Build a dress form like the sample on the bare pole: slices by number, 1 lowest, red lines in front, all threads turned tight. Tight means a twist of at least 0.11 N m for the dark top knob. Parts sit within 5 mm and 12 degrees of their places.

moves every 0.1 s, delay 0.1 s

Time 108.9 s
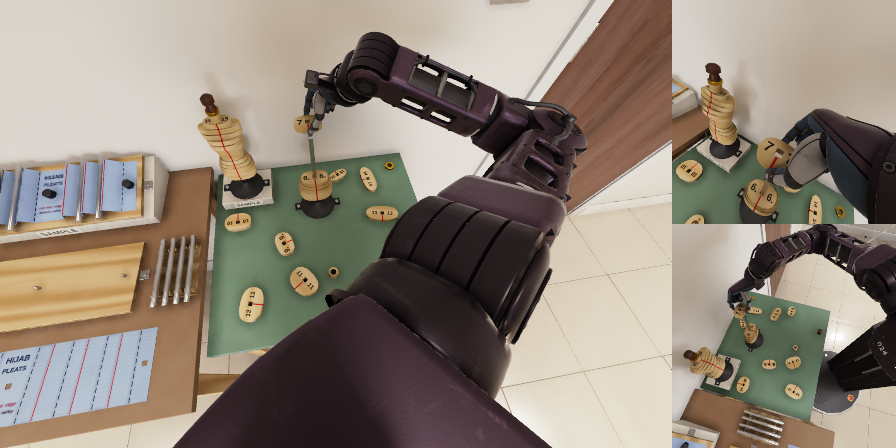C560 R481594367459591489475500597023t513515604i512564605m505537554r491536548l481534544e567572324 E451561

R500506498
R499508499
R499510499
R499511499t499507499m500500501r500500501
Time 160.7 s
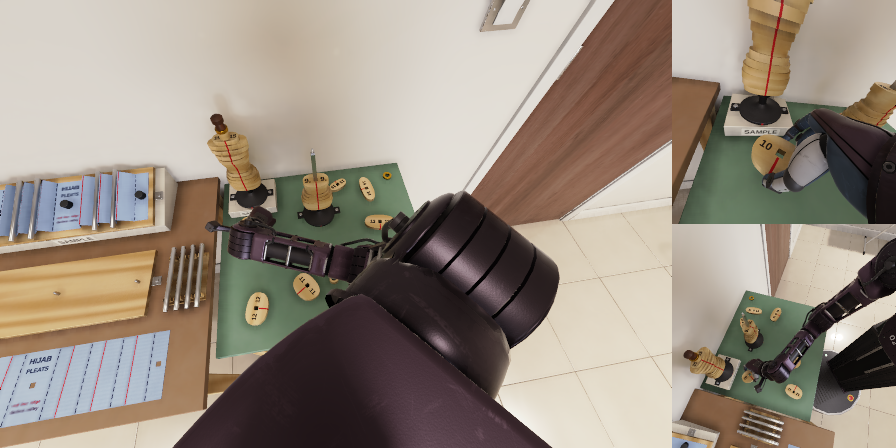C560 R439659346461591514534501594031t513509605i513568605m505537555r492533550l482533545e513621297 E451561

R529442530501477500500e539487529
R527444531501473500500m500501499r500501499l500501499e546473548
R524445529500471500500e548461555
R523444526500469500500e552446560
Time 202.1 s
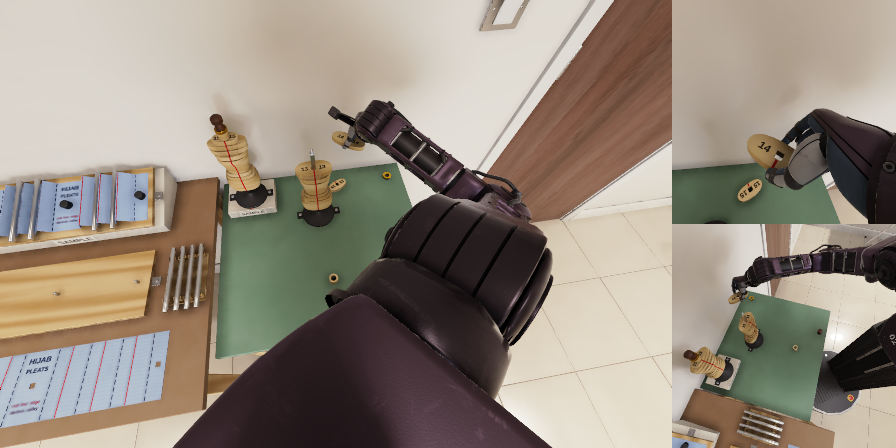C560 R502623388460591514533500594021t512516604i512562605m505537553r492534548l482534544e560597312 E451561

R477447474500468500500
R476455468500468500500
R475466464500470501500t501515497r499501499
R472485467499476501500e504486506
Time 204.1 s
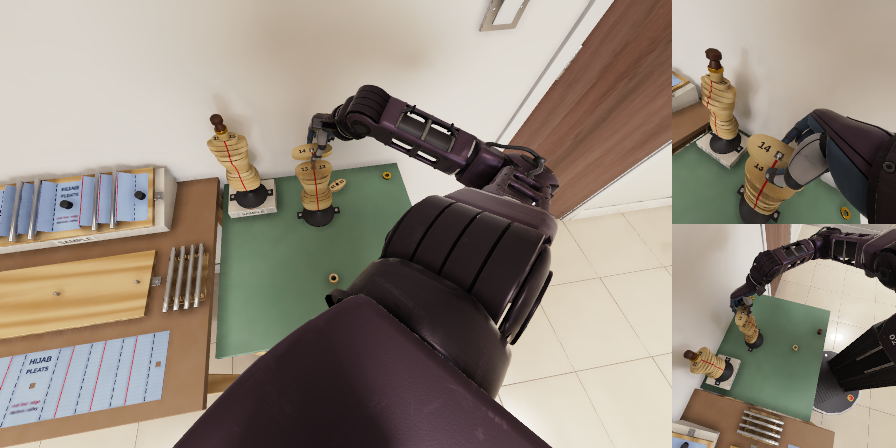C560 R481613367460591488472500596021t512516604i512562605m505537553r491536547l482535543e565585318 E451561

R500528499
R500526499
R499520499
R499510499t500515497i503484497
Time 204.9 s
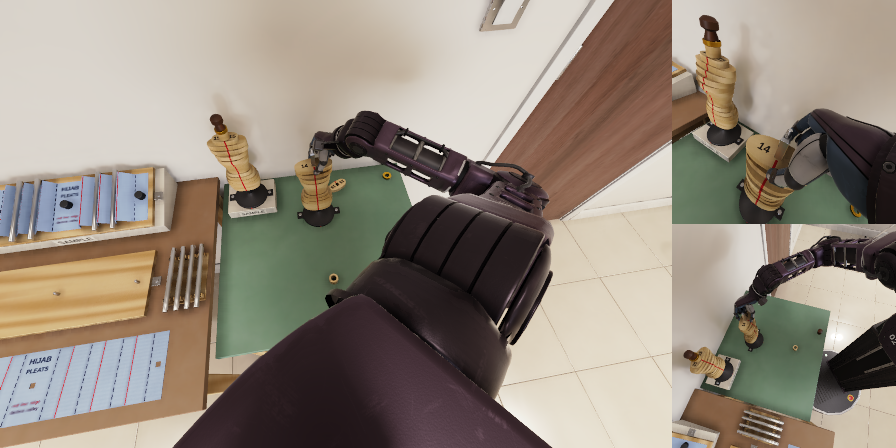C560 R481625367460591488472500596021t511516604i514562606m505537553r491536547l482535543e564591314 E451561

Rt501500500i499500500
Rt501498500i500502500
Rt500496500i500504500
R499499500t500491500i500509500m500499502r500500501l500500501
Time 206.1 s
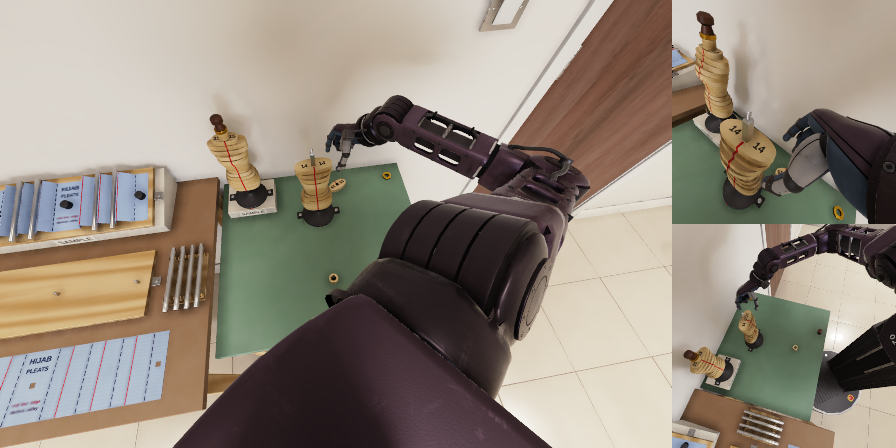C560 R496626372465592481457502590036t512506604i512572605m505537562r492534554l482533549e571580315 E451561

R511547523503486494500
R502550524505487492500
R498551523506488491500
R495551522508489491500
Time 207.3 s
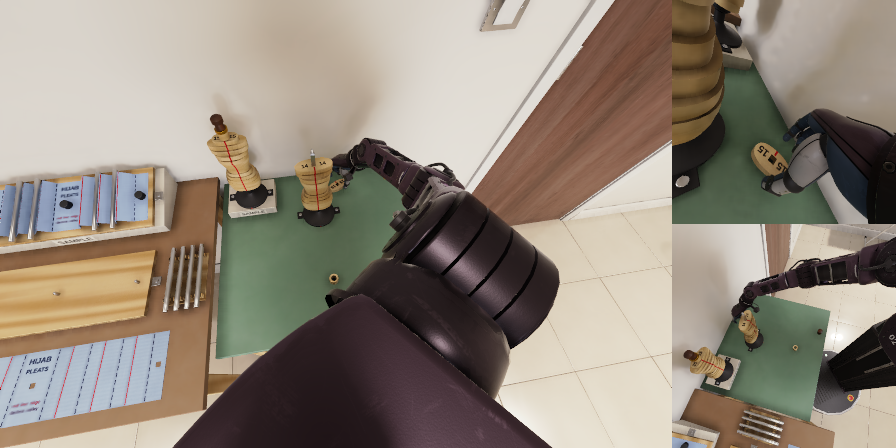C560 R497673393494600493430500572036t512506604i512572605m505537562r492534555l482533550e538599324 E451561

hold
hold
hold
R500506499t500505500i500494500
R500513499
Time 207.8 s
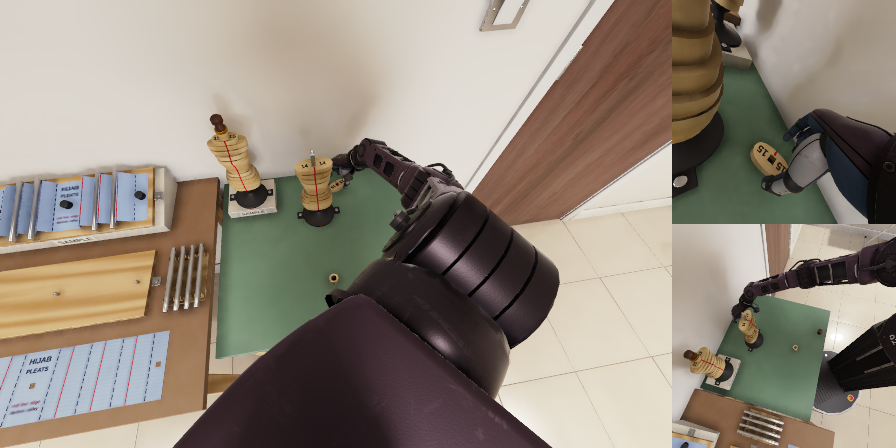C560 R497673393494600494430500572035t512507604i512571605m505537562r492534555l482533550e537600324 E451561

R499515499t500505500
R500511499t500500501i500499500
R500505499t500504500i501495500
R500501499t500503500i500499500
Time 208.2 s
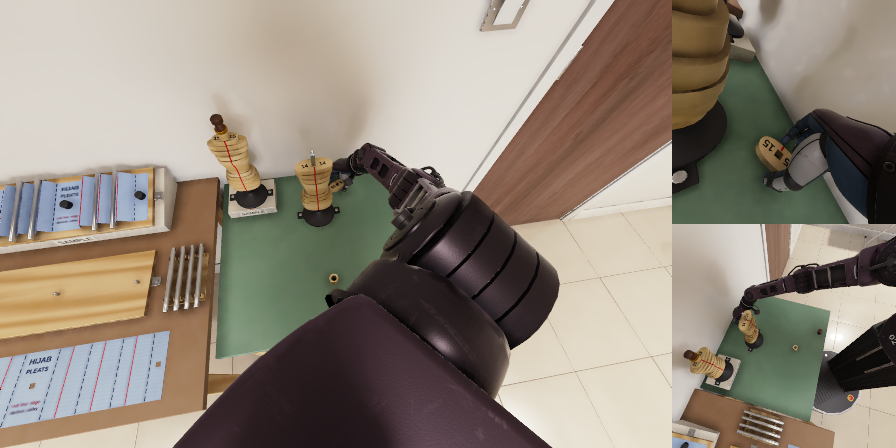C560 R497678393493600494430500572028t512510605i512566605m505537562r492534555l482533550e532601325 E451561

Rt501505500i501495500
Rt500501500i500501500
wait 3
R500499498
hold
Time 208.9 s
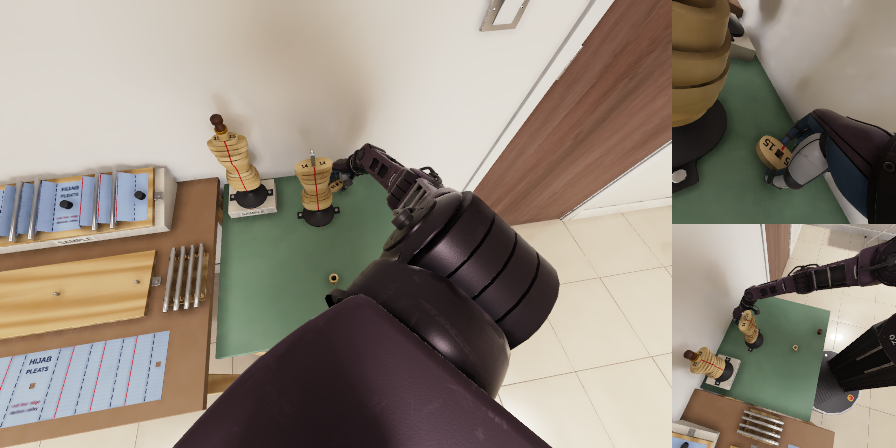C560 R497678393494600494430500572025t513514605i513565605m505537562r492534555l482533550e531601325 E451561

hold
hold
Rt500506500i500495500
Rt500512500i500489500
Rt500512500i500489500
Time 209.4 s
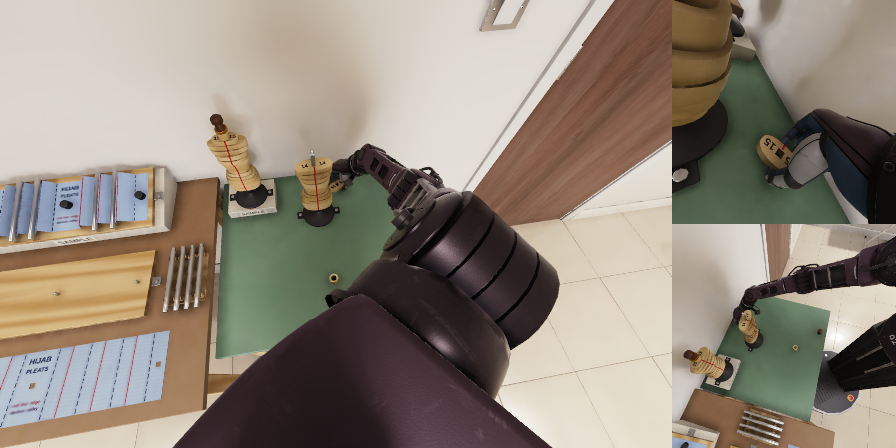C560 R497678393494600494430500572018t513518605i513561605m505537562r492534555l482533550e532601325 E451561

Rt500503499i500497499
Rt500507498i501493498m500500498r500500499l500500499
Rt501513496i502487496m500500497r500500497l501500498
R500498498500499500500t501514496i502486497
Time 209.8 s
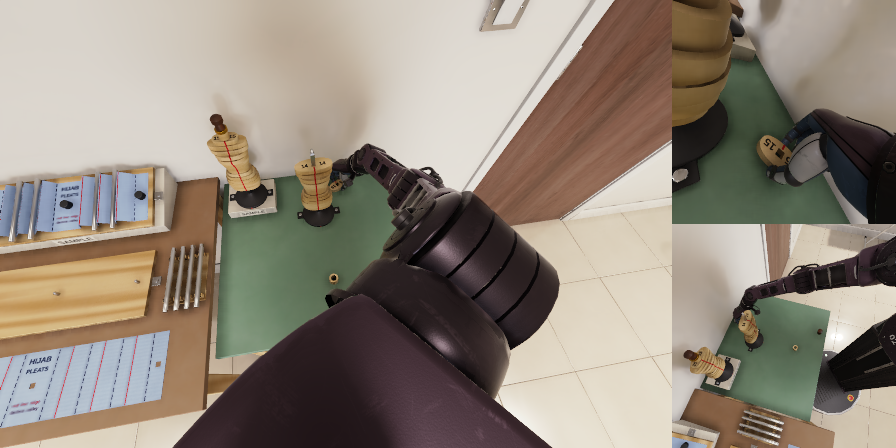C560 R497678393494600494430500572016t512519605i513560605m505537560r492534554l482533549e532601325 E451561

R502492496500498500500t502516496i502485496m500500497l501501498
R506487493500495500500m500500497r500500498l501500498
R517485483500486500500r500500498
R528488473500476500500t501515496m500500497r500500498l500500498
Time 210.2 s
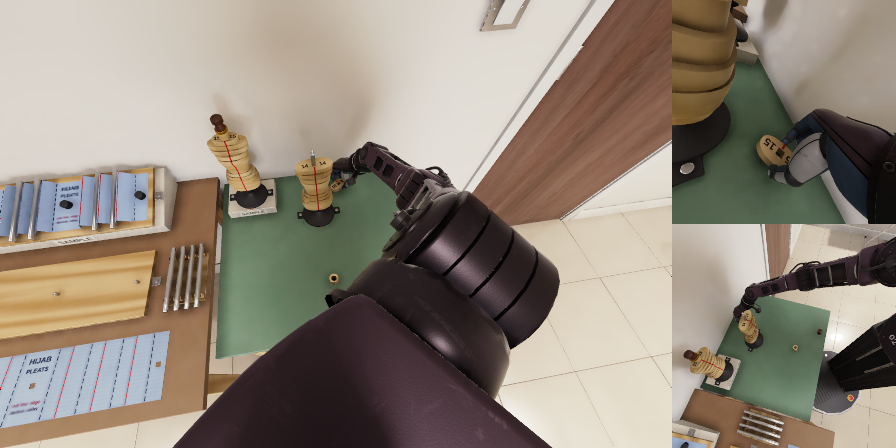C560 R498675391494600494427500569016t513520604i513559605m505537557r492534552l483533547e536601324 E451561

R538493464500469500500
R542497461500465500500m500500498r500500498l500500498
R543499459500463500500m500500498r500500498l500500498
R542500459500463500500
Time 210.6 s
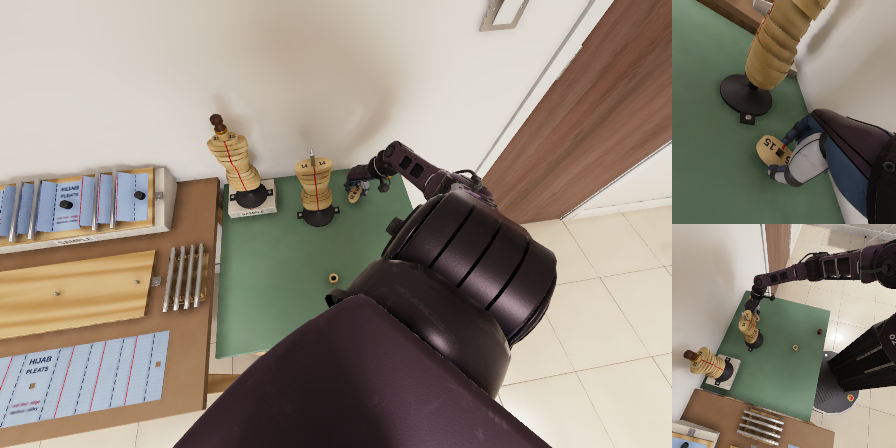C560 R514673376498600492404500529016t512520604i513559605m505537554r492534549l482533545e550598319 E451561

R539504462499466500500
R534508468499471500500m500501499r500501499l500501499
R522512479499481500500
R511513488499490500500
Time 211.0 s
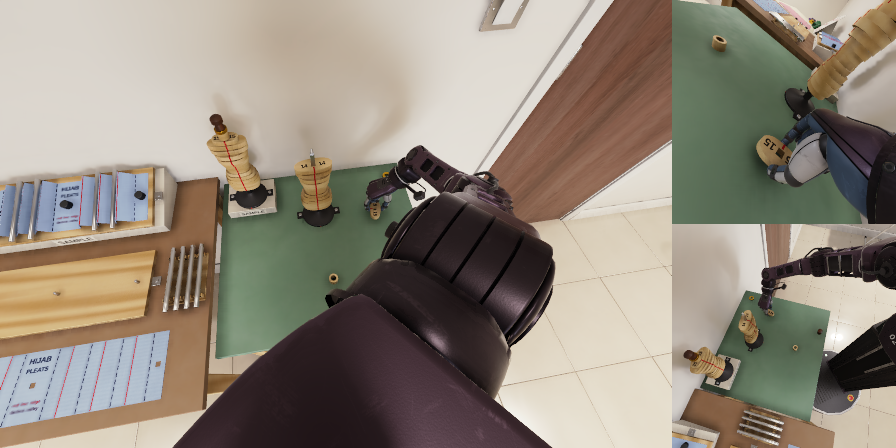C560 R526675365501600492400500493016t512520604i513559605m505537553r492534548l482534543e554597317 E451561

hold
R499503498t502515496r499501499l500501500
R499500499
hold
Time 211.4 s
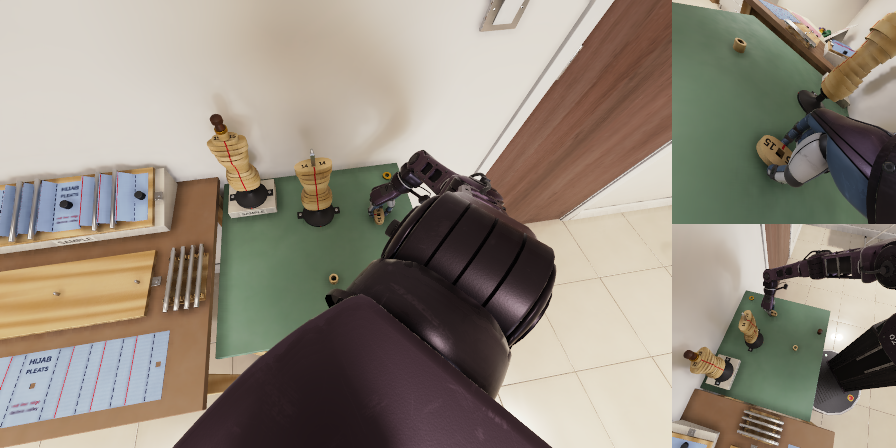C560 R528678363501600491401500488016t513520604i513559605m505538553r492535547l482535543e551598318 E451561

hold
Rt501507499i501492499
R499498499t499500500i500499500
Rt500498500i500502500
Rt500496500i500504500
Rt500489500i500511500m500499502r500500501l500500501
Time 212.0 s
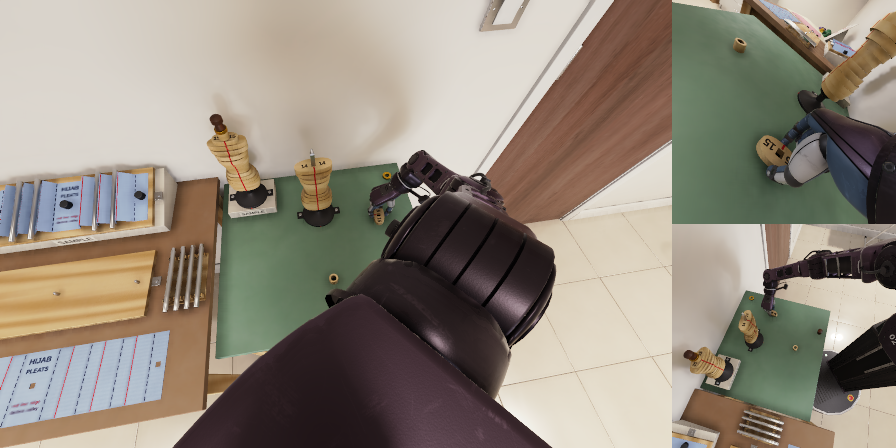C560 R528678363501600491401500488018t512518605i513561605m505538553r491536547l482535543e552598318 E451561

R500498500t500487500i500512500m500499506r501497503l501498503
R500493500500503500500t500490500i500508500m500498506r500498505l500499503
R500486501500508499500t500496500m500499506r500499503l501498505
R500478501499518498500m500500504r500500502
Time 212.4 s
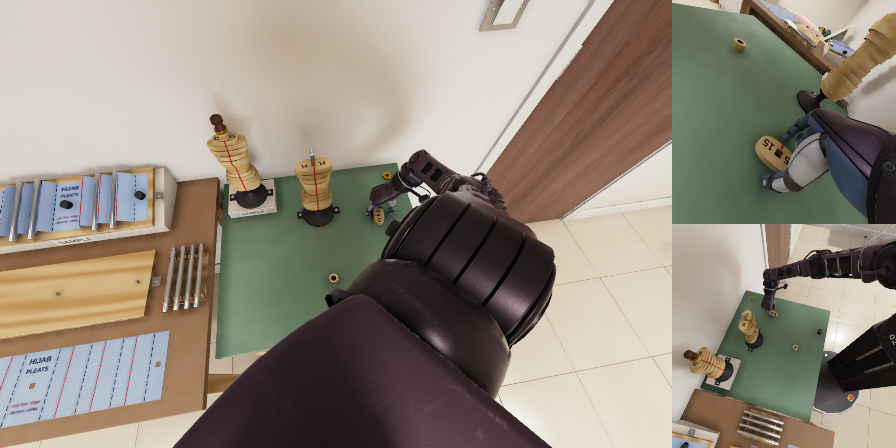C560 R528676363501600491400500491036t512506605i513572605m505536558r492533551l482534546e555597317 E451561

R500472502498528498500m500501503r500500502l501499503e539480484
R500470503497536498500
R499472503496540499500r500500502l500500501
R498476503496539500500r500500502
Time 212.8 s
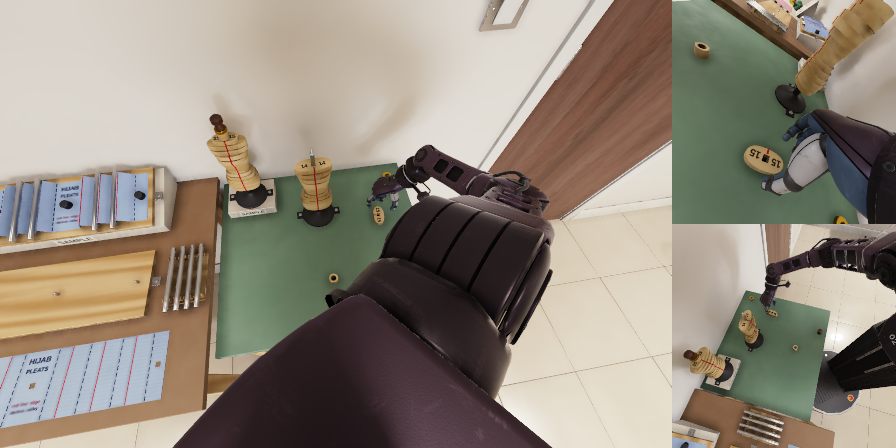C560 R528666365500599488404504527036t512506605i513572605m505537562r492533553l482532549e569588311 E451561

R498480502497537500500
R499483502497533500500
R499486501497530500500r500500501e513469506
R498489501498526501500e508470510
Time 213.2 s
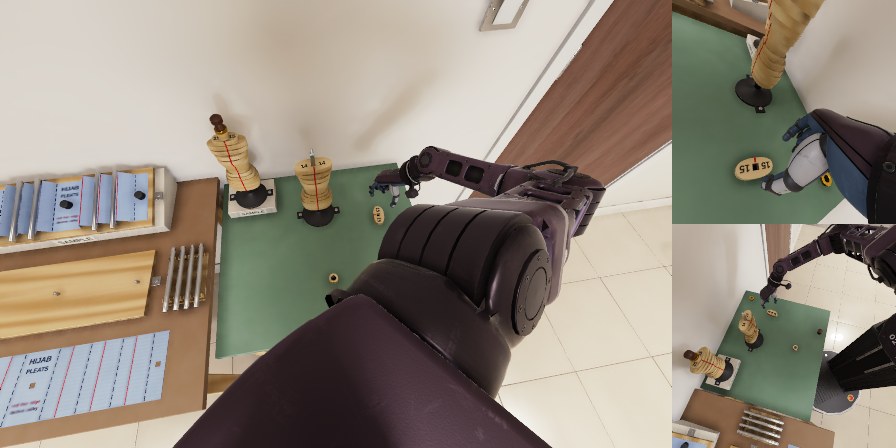C560 R528659366494599485426506567036t512506605i513572605m505537562r492533555l482533550e577577310 E451561

R497491500498524501500e506479505
R497491499498525501500e506500491
R497491499497528501500
R498492500498534502500
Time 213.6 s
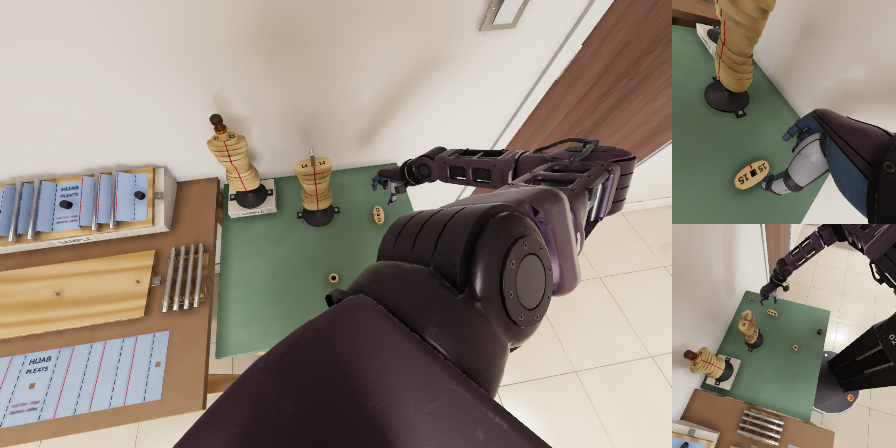C560 R527655366488598485452507587036t512506605i513572605m505537562r492533555l482533550e579575307 E451561

R499494500499539502500
R500498499500542503500
R499502498500543504500
R499507497501543505500
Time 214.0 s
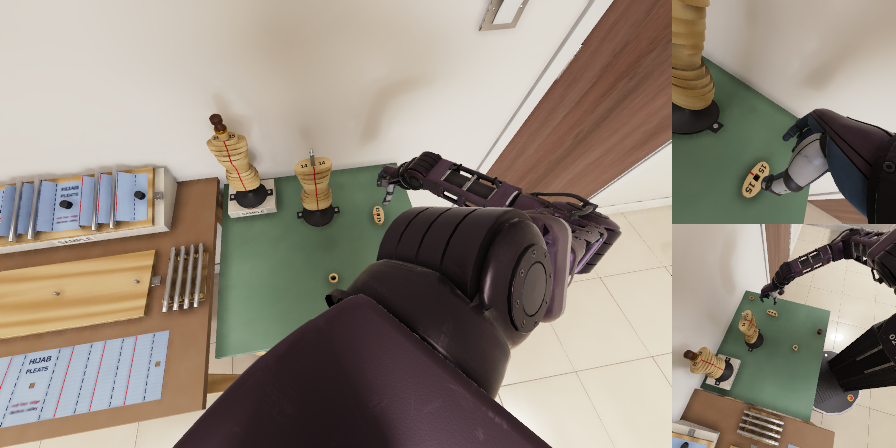C560 R527653366478597492499508600036t512506605i513572605m505537562r492533555l482533550e575594292 E451561

R499511496502542505500
R500516495504542504500
R500519494506541504500e452540473
R500523494507541503500e448536476
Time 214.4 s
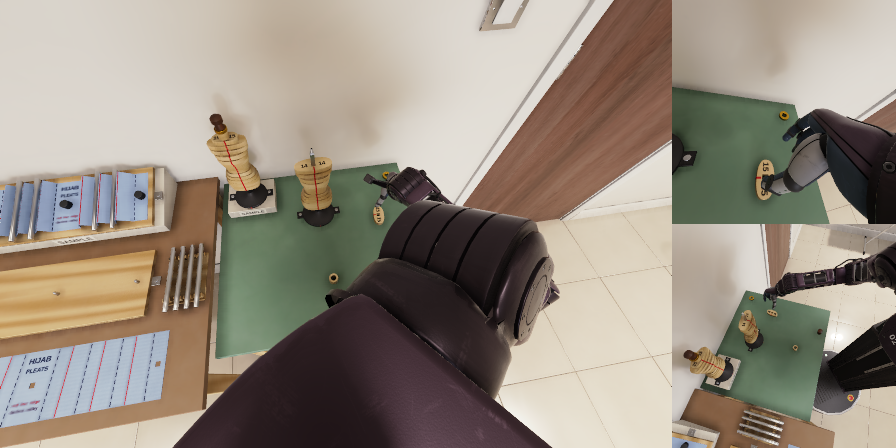C560 R527657365472596506546508589036t512506605i513572605m505537562r492533555l482533550e564608283 E451561

R500525493508541502500e445531480
R500527493508539501500
R500526493508535500500
R500521494506527499500
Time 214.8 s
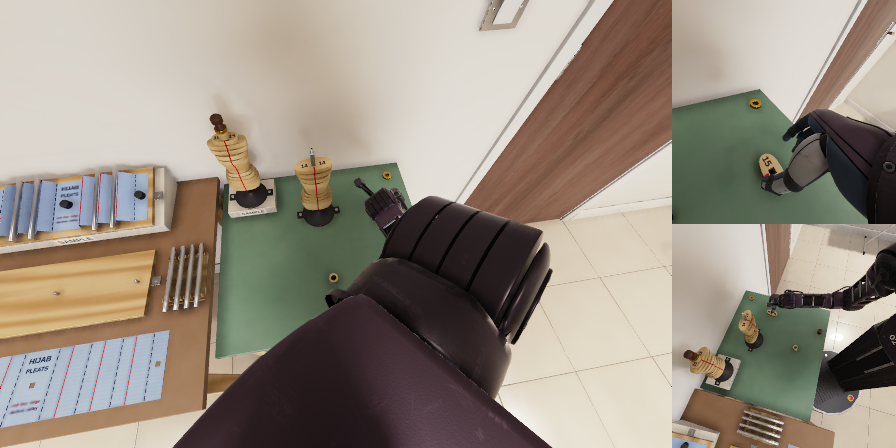C560 R528667364479592532588503548036t512506605i513572605m505537562r492533555l482533550e539622274 E451561

R500515496505518499500
R500508498503509499500
hold
hold
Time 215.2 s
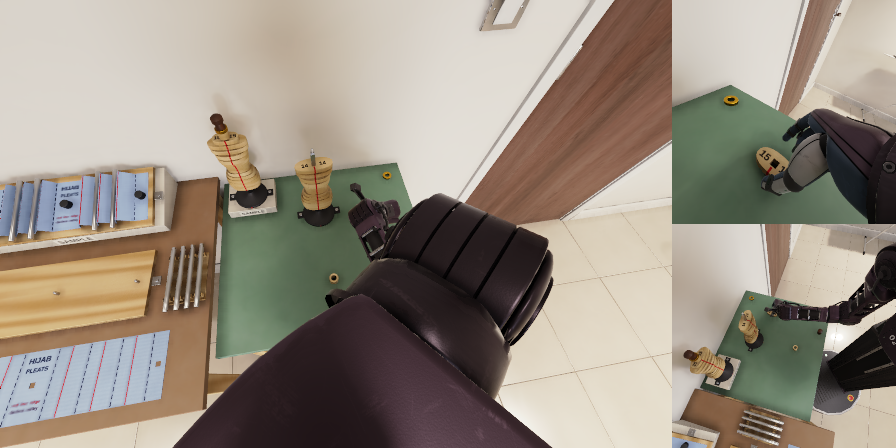C560 R529672362488591541596500528036t512506605i513572605m505537562r492533555l482533550e532624273 E451561

hold
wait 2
R499500501
hold
hold
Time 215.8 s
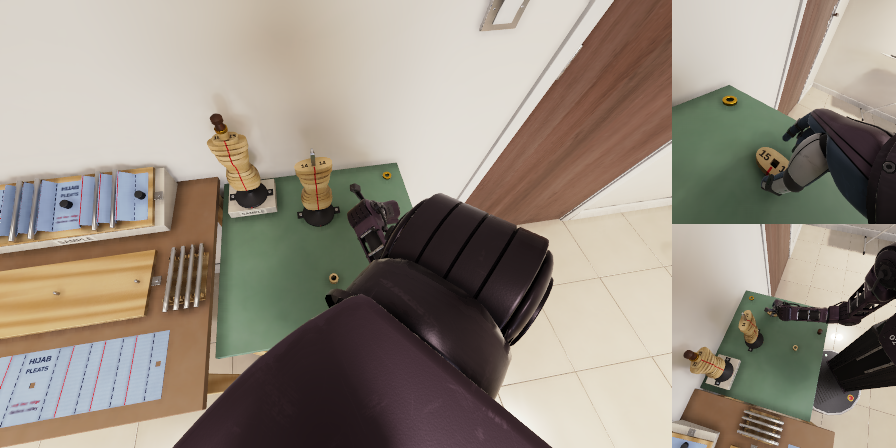C560 R529672363488591541596500528036t512506605i513572605m505537562r492533555l482533550e531624274 E451561

hold
R499507500t500504500i500495500
R499514500
R499516500t500504500
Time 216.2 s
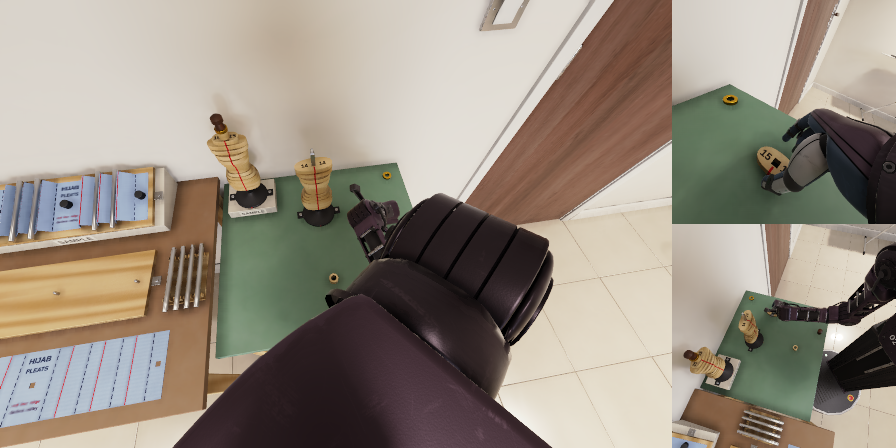C560 R528674363488591541596500528033t512508605i513570605m505537562r492533555l482533550e531624274 E451561

R499511500500499500500t500504500i500497500
R499506499t500501500
Rt500506499i500493499m500500499r500501499
Rt500502500i500497500m500500501r500501500
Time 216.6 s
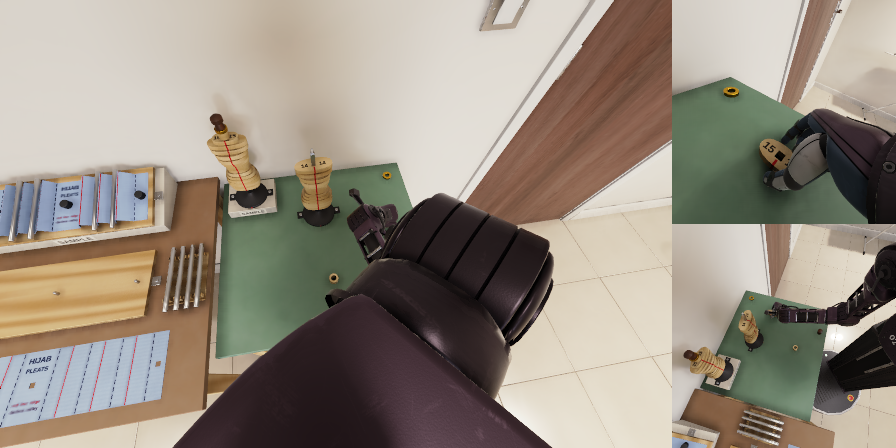C560 R528678363488591541596500529028t513511605i513566605m505537562r492533555l482533550e530624274 E451561

Rt500508499i501492499m500500499r500500499l500500499
Rt500499500i500503500m500500501r500500501l500500501
Rt500511500i500491500
Rt500502500i500498500l500500501
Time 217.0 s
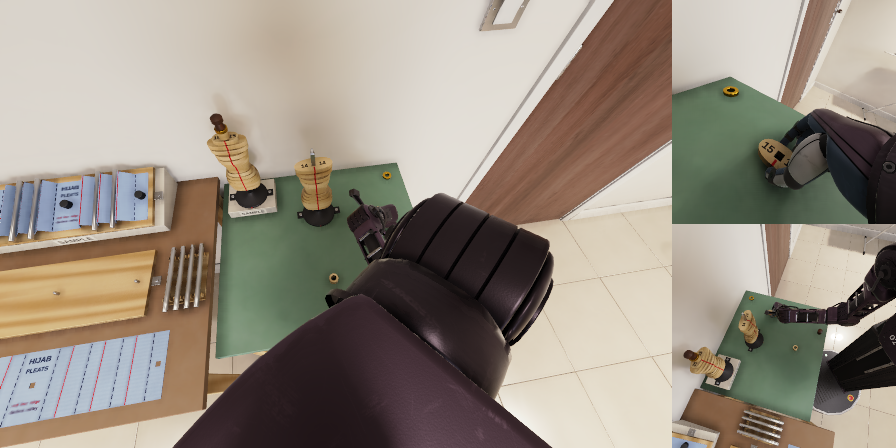C560 R528678363488591541596500529021t513516604i513562605m505537562r492534555l482533550e530624274 E451561

Rt500507499i501492499m500500499r500500499l501501499
Rt500507498i501492498m500500497r500500497l501500498
R499495500
R498487501500498500500t500510498i500491498m500500497l501500498
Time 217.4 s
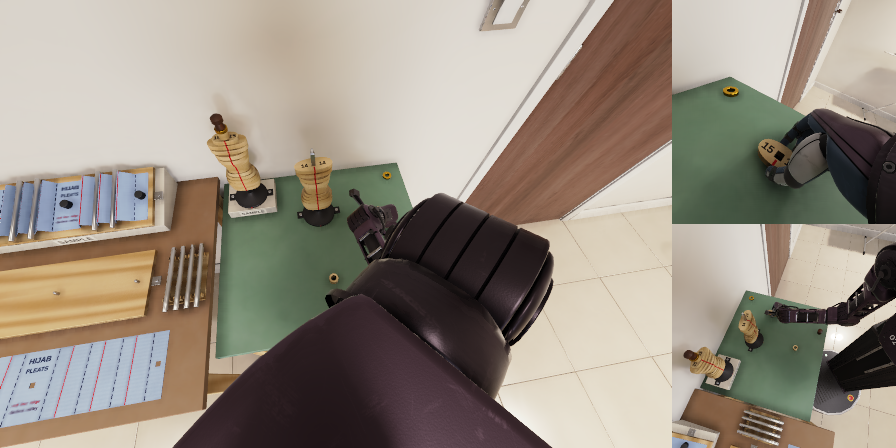C560 R528678363488591541596500529018t513518604i513559605m506537560r492534553l482533549e530624274 E451561

R494473504500493500500i501491498m500500497r500500498l501500498e513497500
R489457508500485500500r500500498e523494502
R484446513500477500500t501509499m500500497r500500498l500500498e531491508
R481442515500470500500t501510498i501489498r500500498l500500498e536488514
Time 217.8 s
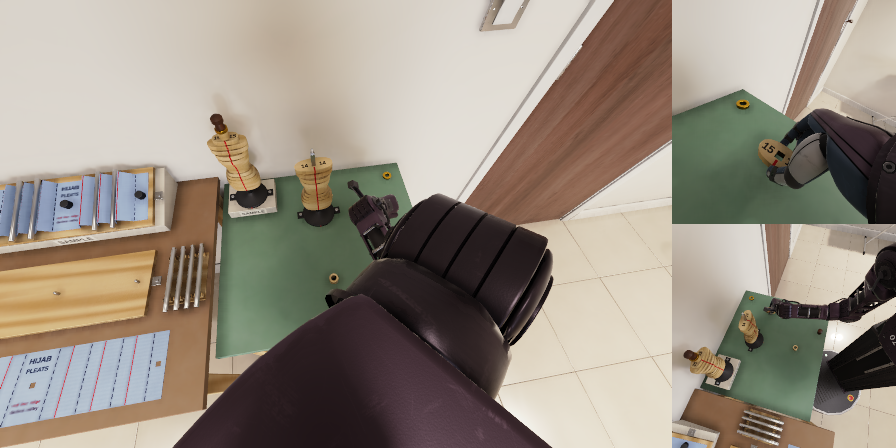C560 R525664366481591538590500544017t512518604i513559605m506537557r492534551l483533547e537622275 E451561

R478443516500466500500t501512498i501488497m500500498r500500498l500500498e540484522
R476443517500464500500t502514497i502486497m500500498r500500498l500500498e542479529
R476445515500463500500m500500498r500500498e542474534
R477445514500462500500r500501498l500501499e542468537
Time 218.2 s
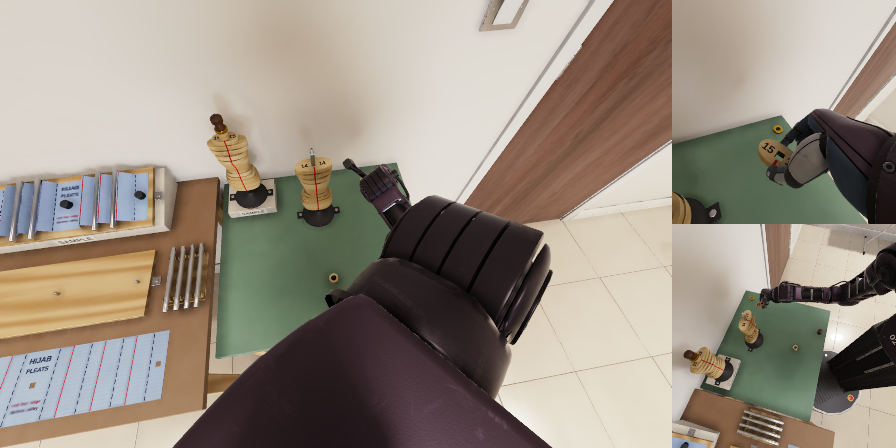C560 R517645371468591528566500575017t513519604i513559605m506537555r492534549l482533545e548618281 E451561

R477445511500461500500m500501498l500501499e540463539
R477446508500462501500i501486496e535459540
R475445503500462501500
R472443498500463501500
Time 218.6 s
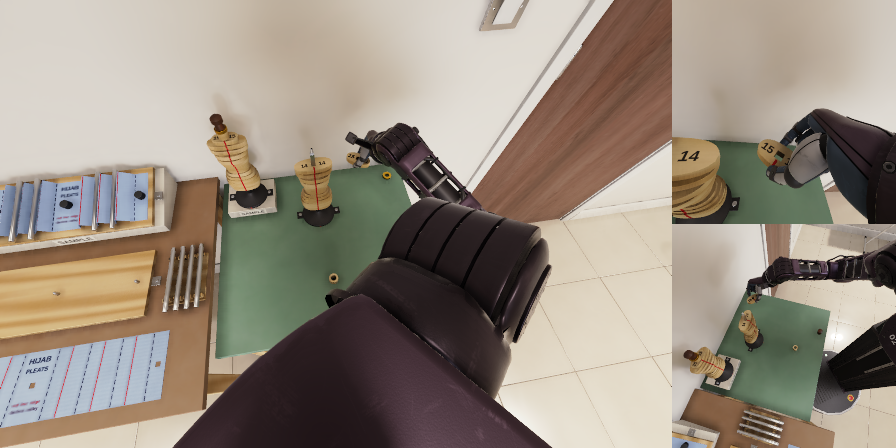C560 R507622374459591506515500599017t513518604i513558605m506538552r492534548l482534543e566600299 E451561

R469445493500466501500r499501499l500501499e517453538
R463449488500471501500e511452539
R459463486500476501500e502460536
R456482488500480500500
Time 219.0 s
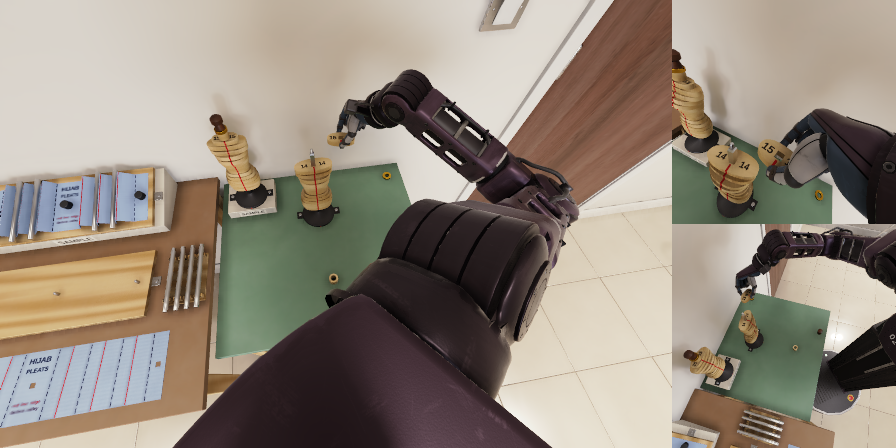C560 R494604369459591490475500597017t513518604i513558605m506538552r491535547l482535543e570584313 E451561

R460499492500485500500
R469509497499490501500
R481510500500495501500
R491506500500498501500
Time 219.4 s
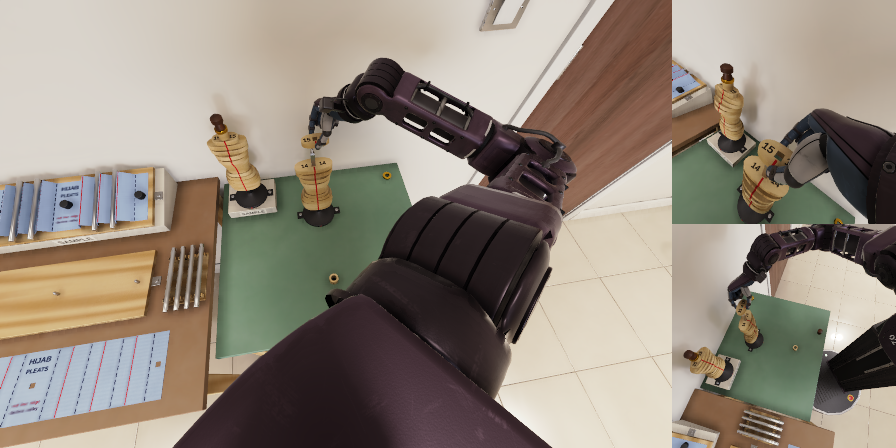C560 R483605367462591483461501592017t513518604i513558605m506538552r491535547l482535543e568579320 E451561

hold
hold
hold
R499501499500503500500
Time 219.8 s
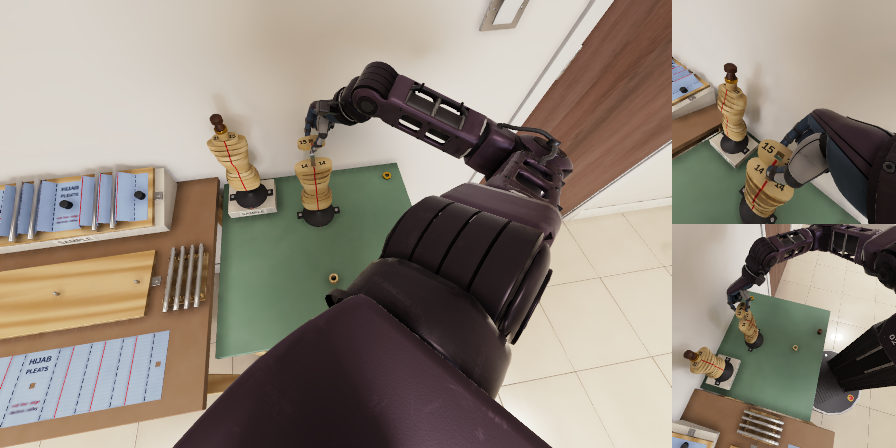C560 R481606367461591483460500592017t513518604i513558605m506538552r491535547l482535543e566579321 E451561

R498503499500505500500
R498505499500505500500
R499506499
R499508499
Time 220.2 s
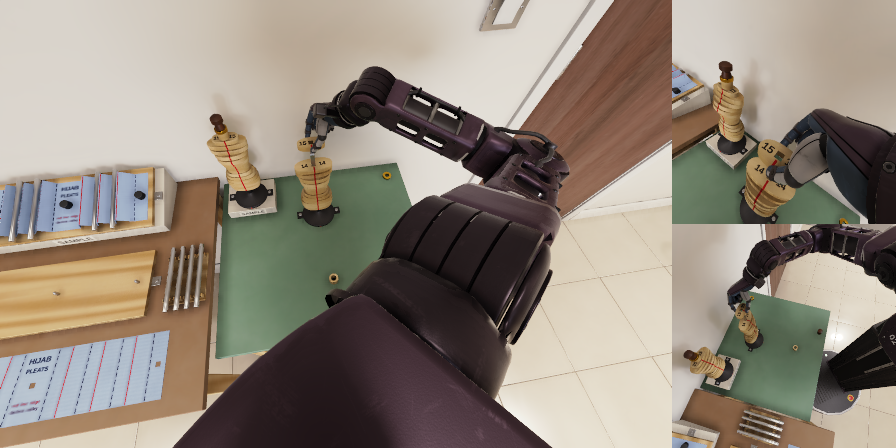C560 R481608367460591485465500594017t513518604i513558605m506538552r491535547l482535543e566581321 E451561

R499510499
R499513499
R499514500
R499519499
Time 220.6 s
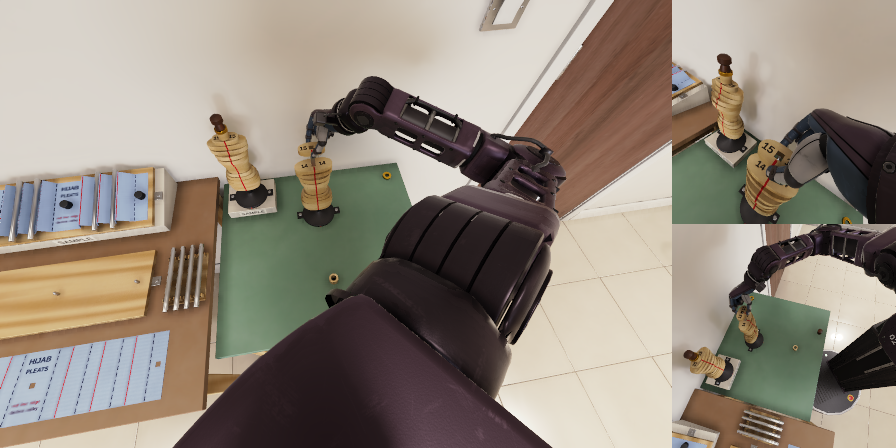C560 R481612367460591485465500594017t513518604i513558605m506538552r491535547l482535543e566583319 E451561

R499523499
R500524499
R499520499
R499512499
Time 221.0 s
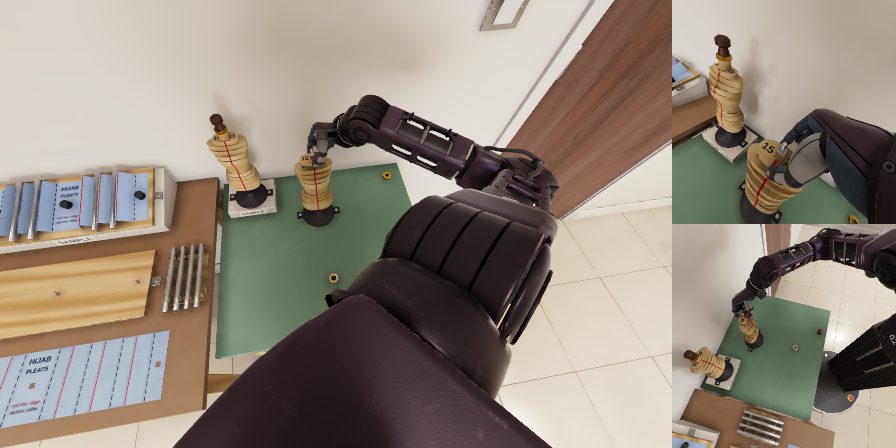C560 R481621367460591485465500594017t513518604i513558605m506538552r491535547l482535543e565587317 E451561

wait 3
Rt501507499i501493499
R499498499t500499500i500499500
Rt500498500i500502500
Rt500496500i500504500
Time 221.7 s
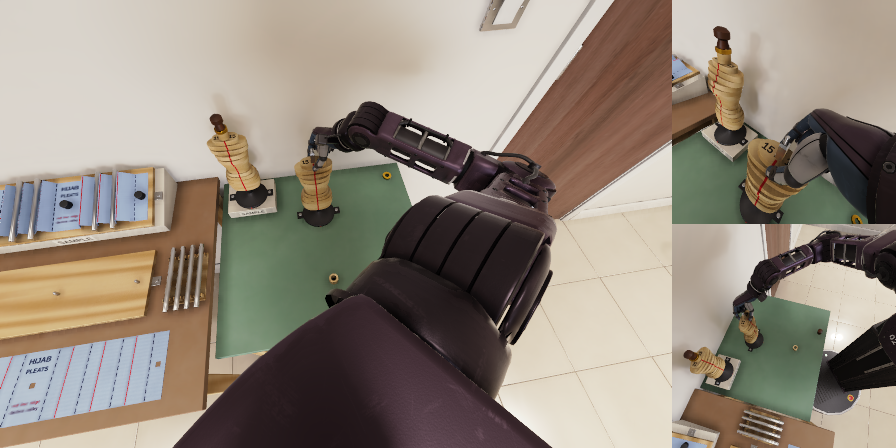C560 R481622367460591485465500594019t513517604i512559606m506538552r491535547l482535543e565587317 E451561

Rt500492500i500509500m500499502r500500501l500500501
R500499500t500493500m500499505r500499505l500498504
R504494501t500496500m500500506r500500504l500499503
R510488502m500500505r500499503l501499505
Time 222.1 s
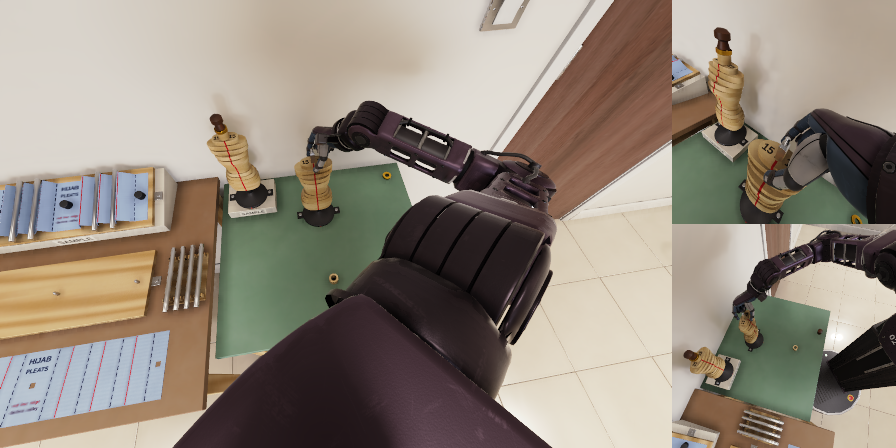C560 R481621367460591485465500594029t513510604i512568606m506537555r491535550l482534545e565587317 E451561

R523484500500499500500m500500505r500500502
R534486495500498500500l501499503
R541496483500496500500m500499503r500500502l500499502
R542507471501495500500l500500501
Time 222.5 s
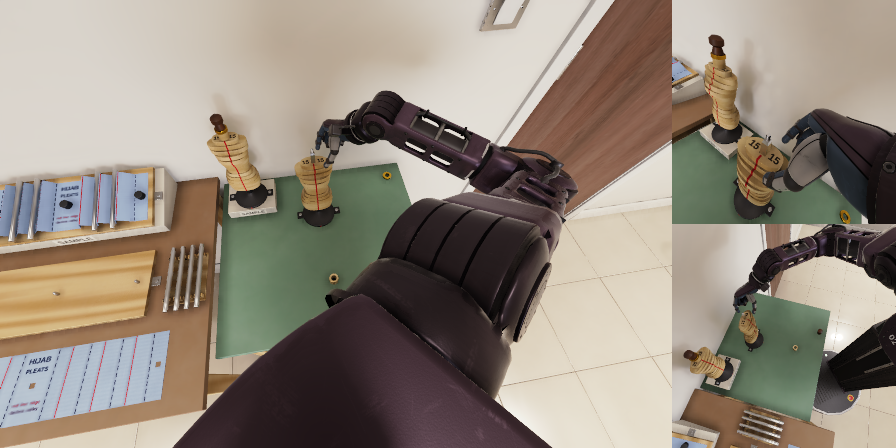C560 R489617367460591484464500593030t513510604i512569605m506537561r491534552l482533548e571583313 E451561

R537519461500494500500r500500502l500500501
R529527456500494499500
R518535454500495499500
R510540455500496499500r500500501
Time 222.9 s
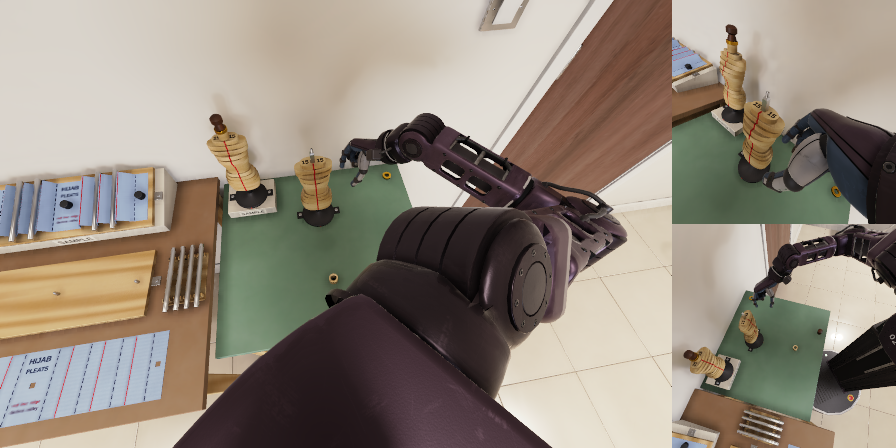C560 R503622354461591482457499590030t513510604i512569605m506536562r491534554l482533550e579586295 E451561

R501544456500496500500
R495546458
R490547460499498500500
R486548462
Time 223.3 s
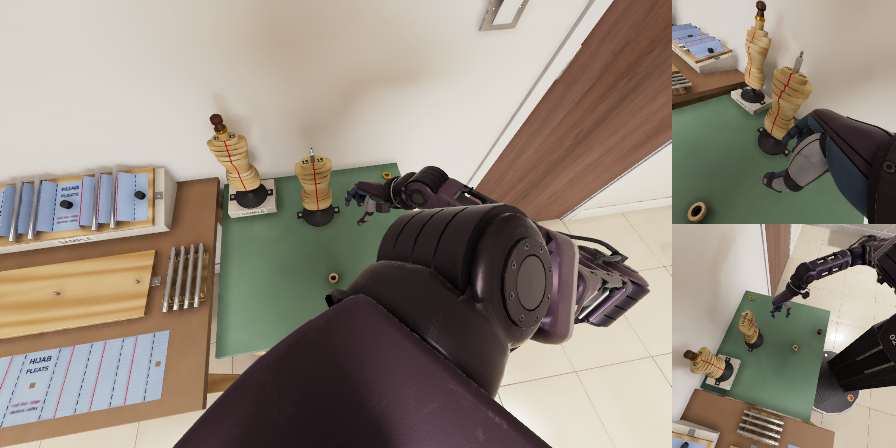C560 R505638338463591481453499588030t513510604i512569605m506536562r491534555l482533550e580591279 E451561

R484548463
R482547464
R481546465
R481543468
